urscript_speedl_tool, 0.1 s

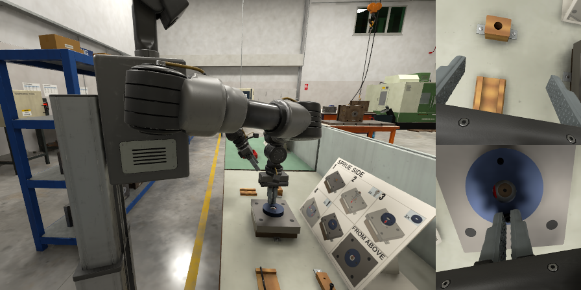R 228 419 755, 0 100 0, -100 0 -7, 8. L 205 342 988, 57 82 -8, -13 -1 -99, 98. Base. Camera 515, 0 23 97, 100 0 0

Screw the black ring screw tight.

speedl(in_tool([-0.002, -0.002, -0.009, 0.00, 0.00, 2.26]), a=5) # right
rq_move(255) # right
speedl(in_tool([0.000, 0.000, 0.000, 0.00, 0.00, 0.00]), a=5) # left
rq_move(27) # left
set_base([0.000, 0.000, 0.00])
